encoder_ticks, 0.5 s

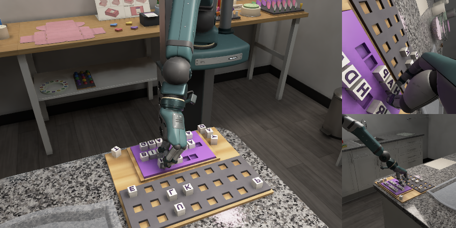R joints 31 39 102 0 -43, 580 -323 39, -7 -44 -90, 99 5 -10, 7, tips 16 32 124, 15 63 125, 7 44 68. Torso joints 682. Base. Camera 1143 -484 561, -80 26 -54, 31 95 0
2397,2487,3214,2049,1556,7,16,32,124,15,63,125,7,44,68,682,0,0,2048

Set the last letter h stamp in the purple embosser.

2398,2487,3215,2048,1556,13,16,27,124,15,67,125,7,44,69,682,0,0,2048
